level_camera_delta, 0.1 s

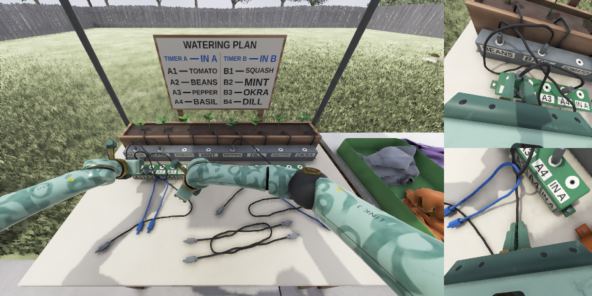R -161 544 320, -46 87 20, 37 -2 93, 4. L -363 486 427, -2 65 76, 100 1 2, 15. Base. Head 0 43. Camera 574, 0 68 73, 100 0 0

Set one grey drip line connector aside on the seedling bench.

R529498498500492500496 L500500500500500500485 B500500500
